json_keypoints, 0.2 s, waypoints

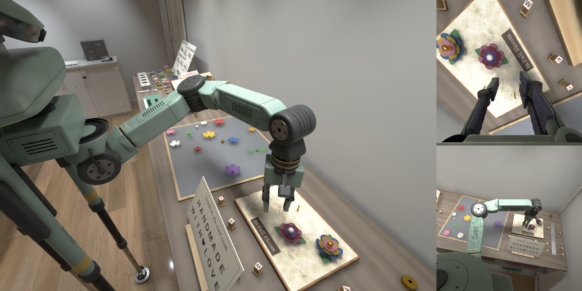R 662 -295 953, 0 -1 -100, -82 57 -1, 40. Base. Camera 397 -567 1406, 29 76 -58, 92 -38 -4
{"arm": {"points": [661.9, -293.9, 1072.9, 687.2, -311.9, 953.1, 637.7, -277.3, 952.7]}, "base": [0.0, 0.0, 0.000]}

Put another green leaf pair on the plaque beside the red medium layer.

{"arm": {"points": [653.2, -234.6, 1071.9, 678.5, -250.7, 951.9, 627.1, -219.2, 952.0]}, "base": [-0.1, 0.1, 0.000]}
